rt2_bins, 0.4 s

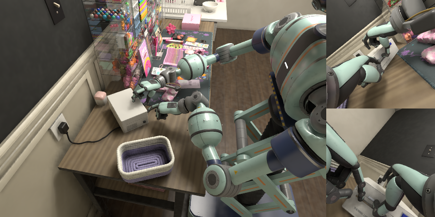R 624 -65 83, 47 59 -66, 41 52 75, 40, tips 16 8 113, 15 83 114, 6 44 74, -10 40 66. L 517 -47 22, 34 1 -94, -94 -6 -34, 0, tips 33 -78 94, 29 -116 119, 5 -41 64, -10 -37 59. Camera 373 577 731, 14 -69 -71, -98 -19 -1

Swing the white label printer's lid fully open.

0 129 129 134 128 128 128 162 127 131 128 128 128 128 128 128 128 128 128 128 128 128 128 128 128 128 254 128 128 128 128 130 128 128 128 128 128 128 128
